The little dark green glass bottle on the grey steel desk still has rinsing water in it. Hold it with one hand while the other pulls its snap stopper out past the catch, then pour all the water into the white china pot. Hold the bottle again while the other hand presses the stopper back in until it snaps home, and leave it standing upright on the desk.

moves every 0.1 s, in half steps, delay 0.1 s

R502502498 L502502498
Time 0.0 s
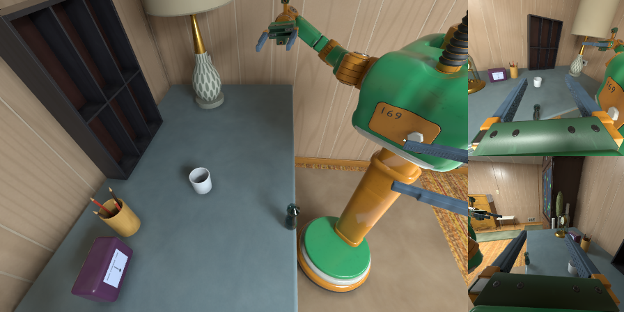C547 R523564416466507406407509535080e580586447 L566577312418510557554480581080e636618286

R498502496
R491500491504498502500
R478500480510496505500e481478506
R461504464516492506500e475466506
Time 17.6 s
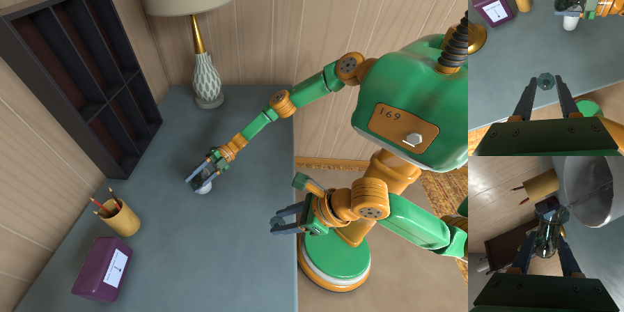C547 R449644354428515432544585471041e533607406 L514626311444579525541500591038e593602287

R495490510478506480500
R499494506487504489500
hold
R502500500500500500500
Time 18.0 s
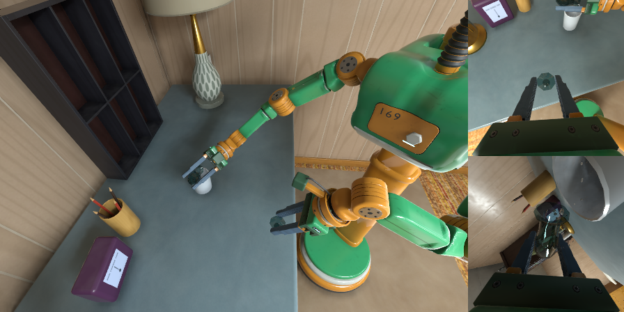C547 R447642356428514432554573457041e532606407 L514626311444579525541500591038e593602287

hold
hold
hold
hold
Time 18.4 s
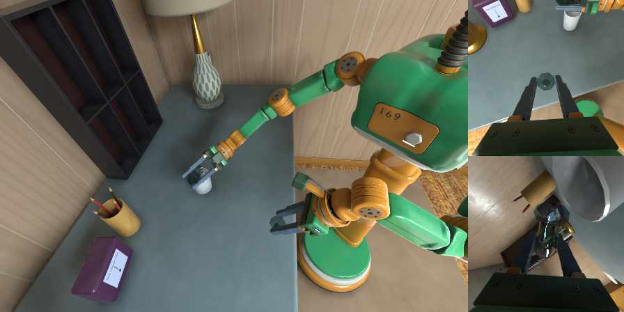C547 R447642356428514432554572457041e532606406 L514626311444579525541500591038e593602287

hold
R506498499
hold
hold
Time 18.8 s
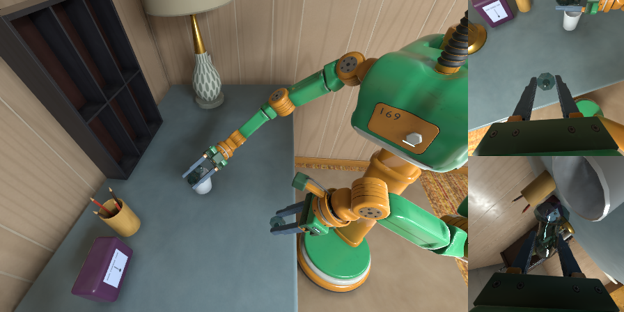C547 R447642356428514432554573457041e532606407 L514626311444579525541500591038e593602287

hold
R507502495511498509500
R511508489522494520500
R515514485532492527500
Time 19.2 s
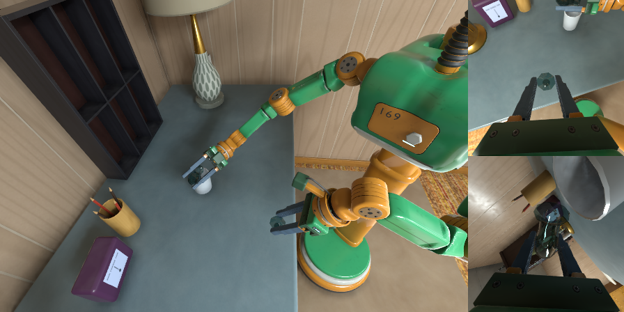C547 R447642356428514433552575460041e532606407 L514626311444579525541500591038e593602287

R518518484539492532500
R518522484543490532500
R518524484545488533500
R515526487545488531500e501502494
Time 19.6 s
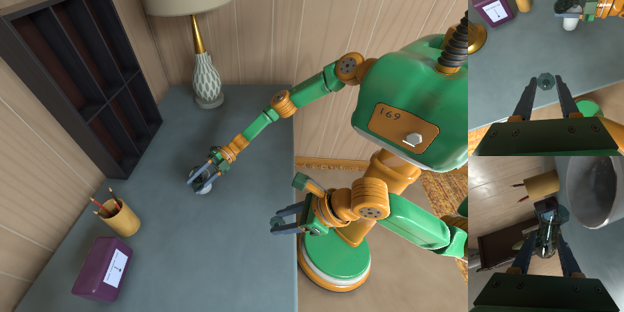C547 R450646353428517432536592485041e534608407 L514626311444579525541500591038e593602287

R515524491545488531500e500500496
R513520493545488531500e502502500
R513520495545488531500e504504502
R512516499545486531500
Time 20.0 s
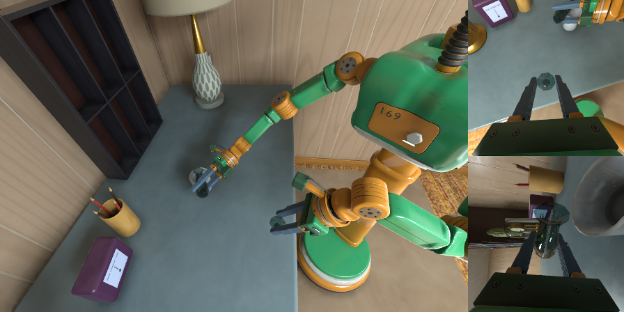C547 R452651351429523433514597520041e534609406 L514626311444579525541500591038e593602287

R514512501545484531500
R519500494541480530500
R530492483535474532500
R550490463527466533500
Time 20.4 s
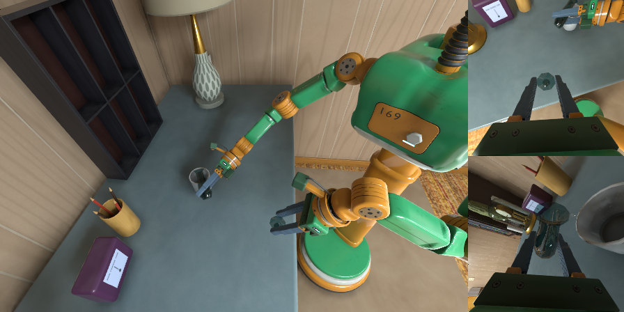C547 R455654350431530434489586550041e535609409 L514626311444579525541500591038e593602287

R568492446519460532500
R578498437517456530500
R581502435517454530500
R580506437517454530500
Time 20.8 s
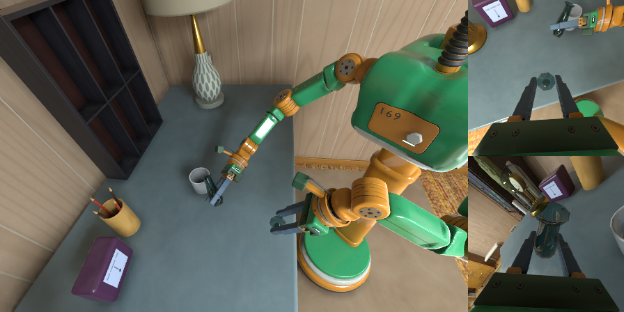C547 R467652340444527422456570556041e537610411 L514626311444579525541500591038e593602287

R580508437517454532500
R580510439517456532500
R580510439517456530500
R580510439517454530500
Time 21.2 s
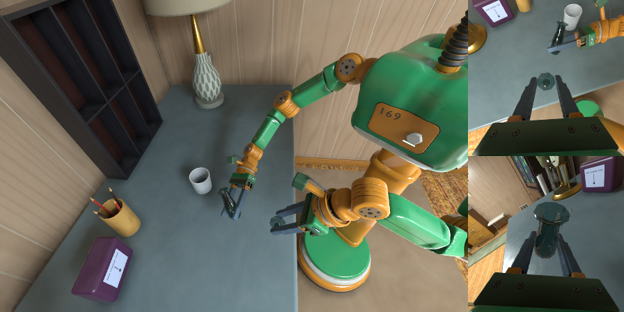C547 R483654327465528411425549545041e537610409 L514626311444579525540500591038e593602287

R580514443517454530500
R580516443517456530500
R578514445517456530500
R571512451515460528500e478480462
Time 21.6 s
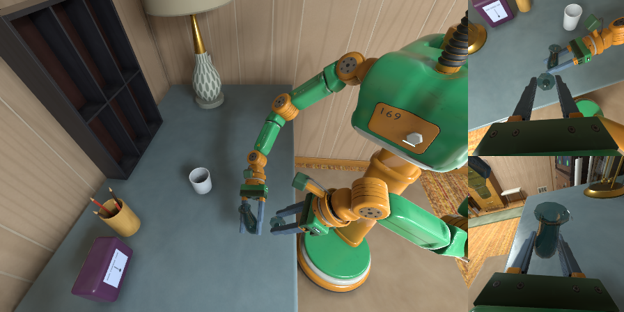C547 R499657314487534407406525522041e534609404 L514626311444579525540500591038e593602287

R560512458514466523500
R549512467512472519500
R539510476511478515500 L504504500
R528506483507484511500 L504516500
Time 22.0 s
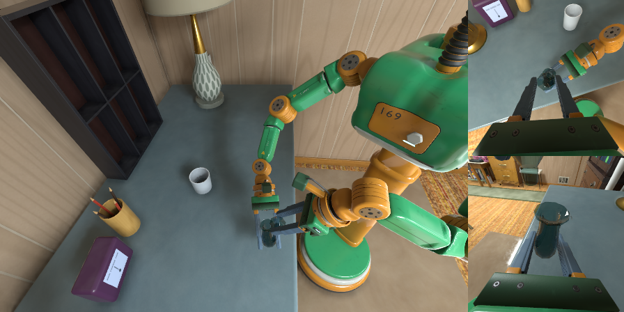C547 R512660305504543410400506499041e531606397 L514626311444579525540500591038e593602287

R519504488503490508500 L502526500
R511502495502494504500 L502520500
hold
hold
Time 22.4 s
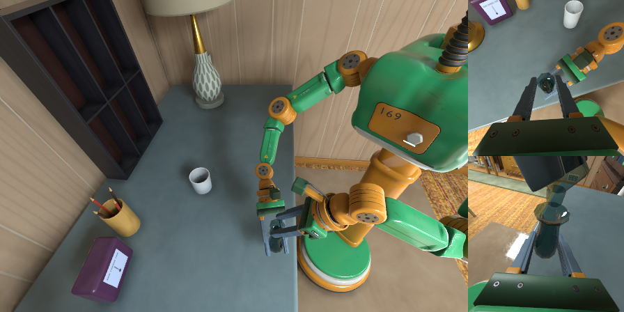C547 R516661302509547412400500490041e530605393 L514630311444579525540500591038e594604287

R502500500
hold
L502506500
L504512502
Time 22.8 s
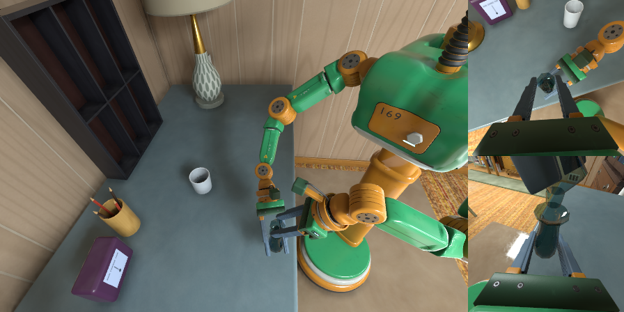C547 R516661302509547412401500490041e530605393 L514630311444579525540500591038e594604287

L504516502
L504518500
L504520500
L504518500
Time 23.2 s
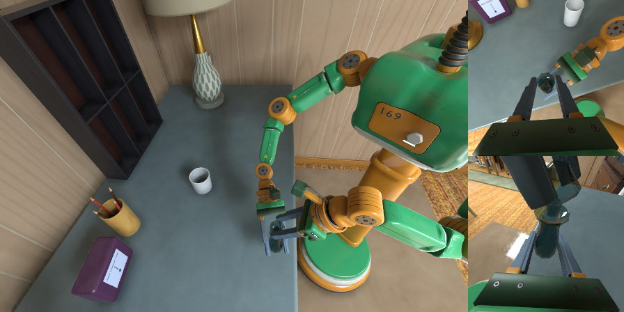C547 R516661302509547412401500490041e530605393 L514633311444579525540500591038e595605287

L502514500
L502512500
L502510500
L504512500
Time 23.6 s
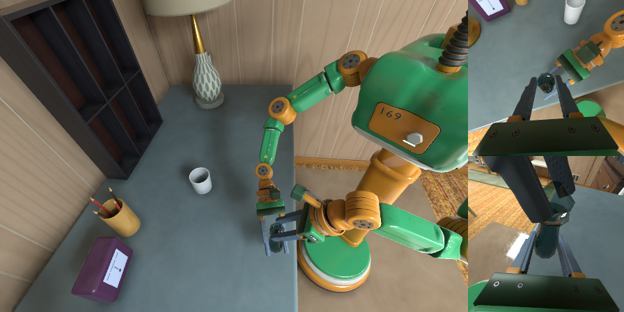C547 R516661302509547412401500490041e530605393 L514636311444579525540500592038e596606288

L504512500
L504512500
hold
hold
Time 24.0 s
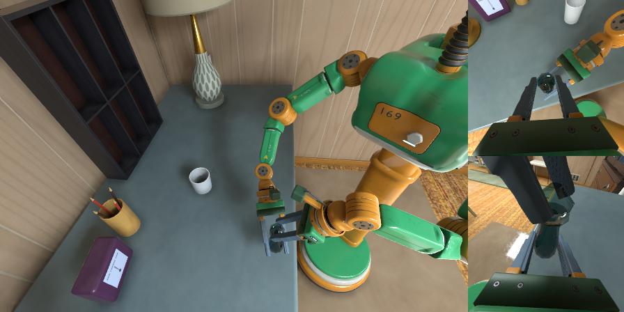C547 R516661302509547412401500490041e530605393 L514637311443579525540500592038e596607288

L502504502
L502500502
hold
hold
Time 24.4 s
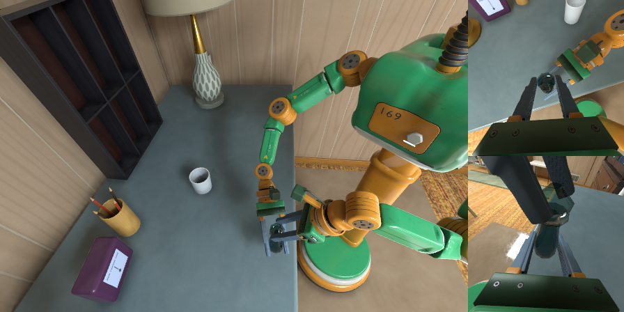C547 R516661302509547412401500490041e530605393 L514636311444579525540500592038e596606288

L504504500500500500525
hold
hold
hold
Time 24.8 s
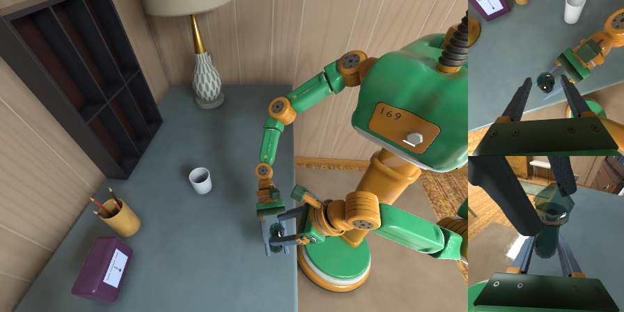C547 R516660302509547412401500490041e530605393 L514636311444579525540500592063e596606288

L502498500
L506478499
R504500504 L515456495
R510500519500498500500 L533442489
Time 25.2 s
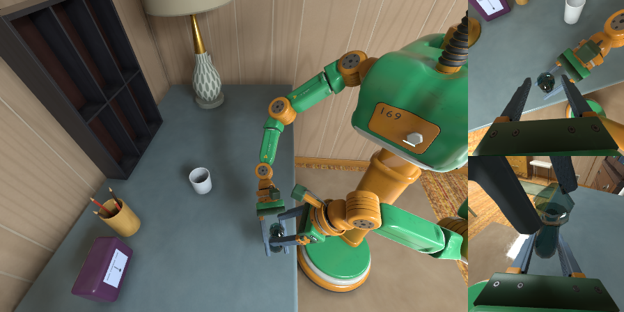C547 R516661302509547412401500490041e530605393 L515635311444579525540500592063e596606287

R516502538500494500500 L550438483502500500500
R524506559500488500500 L556448479
R529512571500486500500 L554464479
R529522573500486500500 L546478482
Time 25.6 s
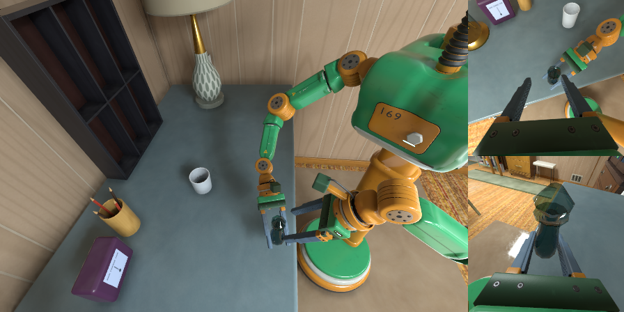C547 R519661309513547412401500486041e530605400 L523622307443579525540500592063e600603281

R528530567502486500500 L533488487
R521536550502486500500 L519496494
R515536534500490500500
R510532517500494500500
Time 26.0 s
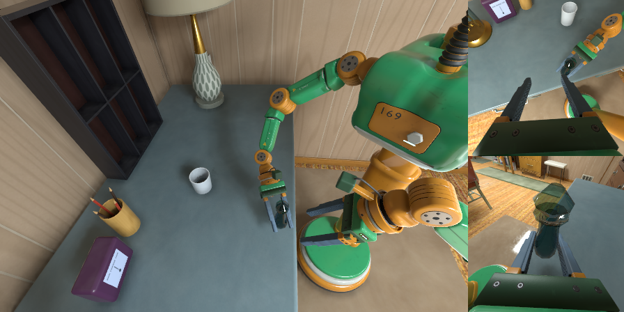C547 R524666323521547414403500476041e533606408 L530619304443579525540500592063e604602278

R505524509502496500500
R504516504502496500500
R502510502 L504500500
R502506500
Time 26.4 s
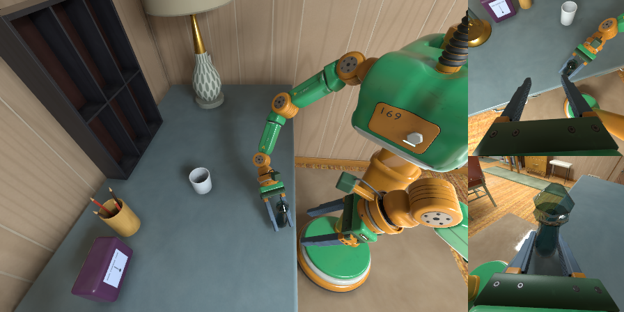C547 R525671325524547415404500473041e534609406 L530619304444579525540500591063e604602278

hold
hold
hold
hold
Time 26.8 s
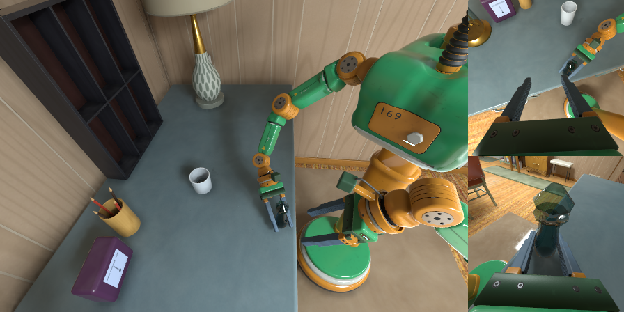C547 R525672325524547415404500472041e534609405 L530619304444579525540500591063e604602278

R502502500500500500539
hold
hold
hold
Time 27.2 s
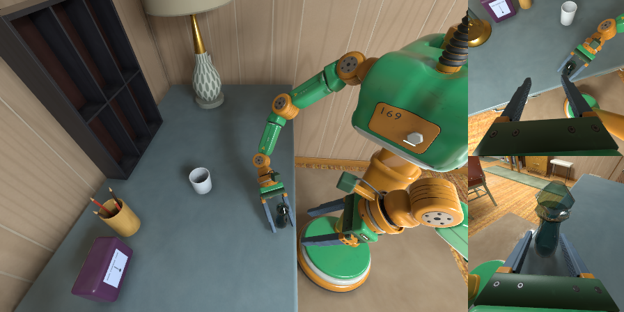C547 R525672325524547415404500472068e534609405 L530619304444579525540500591063e604602278

R502500504
R496488518
R491476535
R487458555
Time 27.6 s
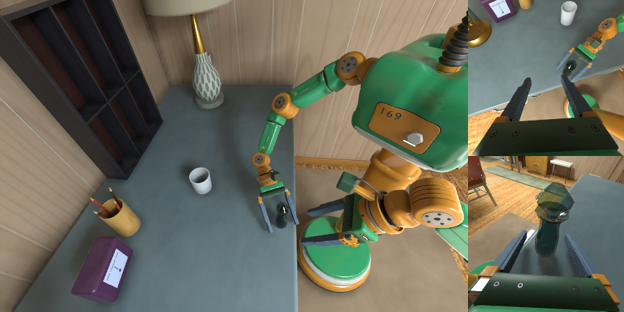C547 R525671327524547415404500472080e534608407 L530619304444579525540500591063e604602278

R484446565
R484444559
R487450547
R493460533
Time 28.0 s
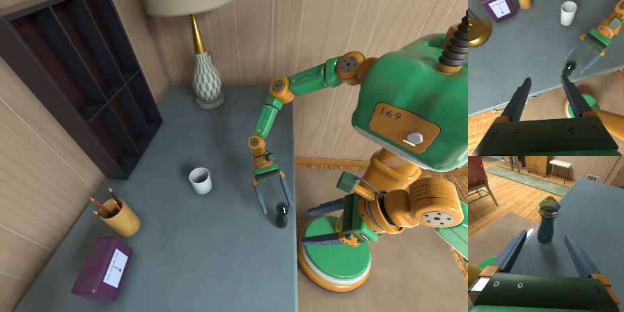C547 R521661339524548415404500473080e533599418 L530619304444579525541500591063e604602278

R496472524
R499484512
hold
hold
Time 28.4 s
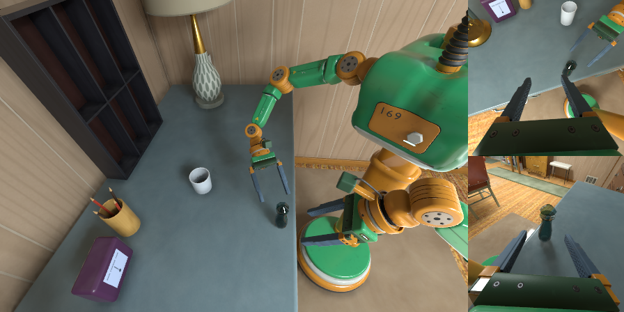C547 R520654344524547415404500472080e534594423 L530619304444579525540500591063e604602278

R502502500
hold
hold
hold
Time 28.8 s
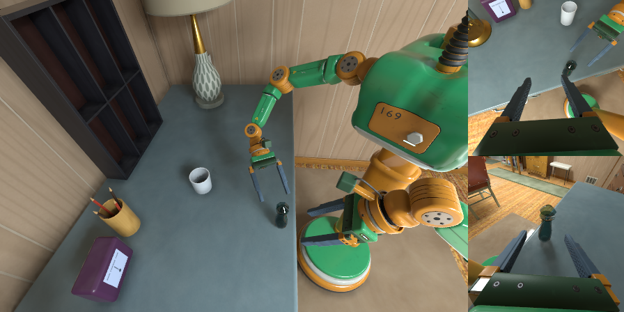C547 R520654344524547415404500472080e534594423 L530619304444579525540500591063e604602278

R502502502
hold
R500502500
hold
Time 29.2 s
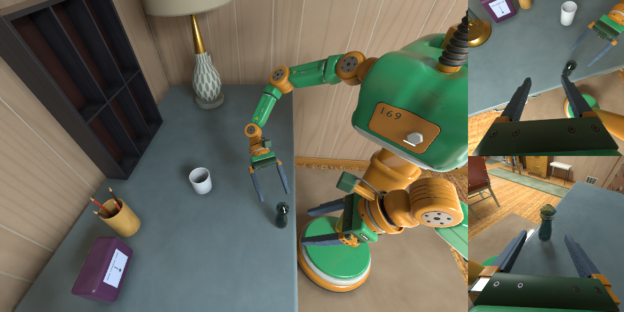C547 R520654345525547415404500472080e534594423 L530619304444579525540500591063e604602278

R502502500
hold
hold
hold
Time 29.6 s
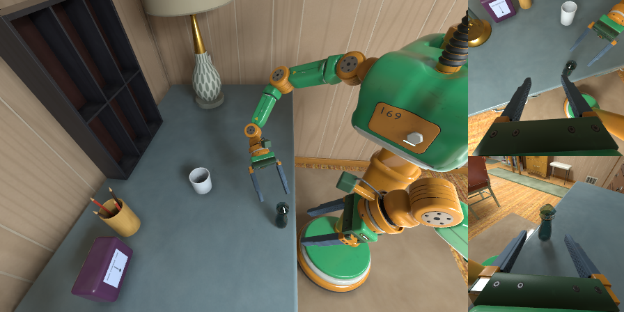C547 R519654345525547415404500472080e534595423 L530619304444579525540500591063e604602278

hold
hold
hold
hold
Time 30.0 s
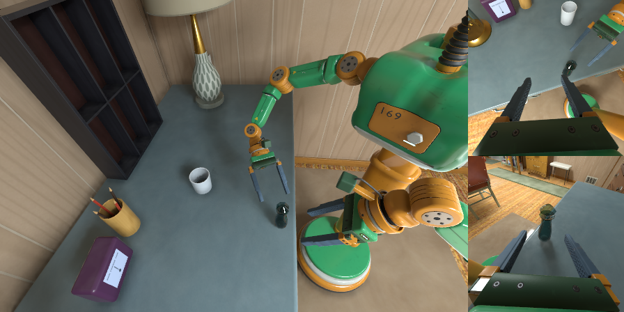C547 R519654345525547415404500472080e534595423 L530619304444579525540500591063e604602278

hold
hold
hold
hold
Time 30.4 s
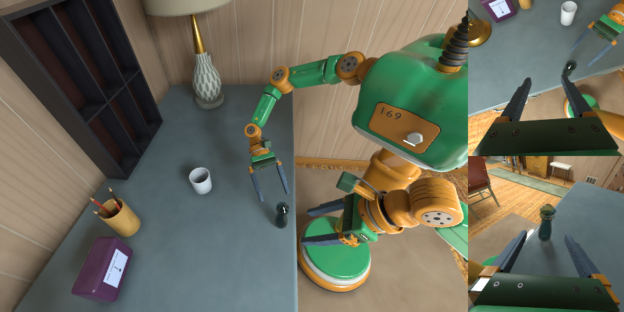C547 R519654345525547415404500472080e534595423 L530619304444579525540500591063e604602278

hold
hold
hold
hold
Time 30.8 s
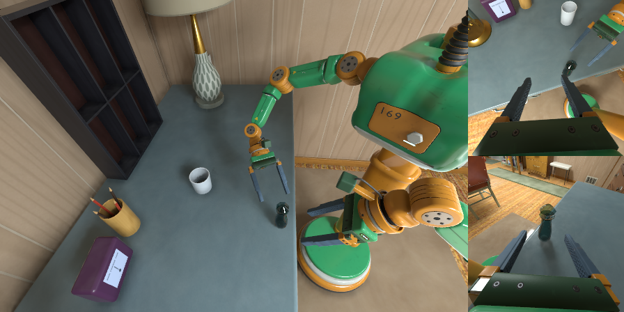C547 R519654345525547415404500472080e534595423 L530619304444579525540500591063e604602278

done
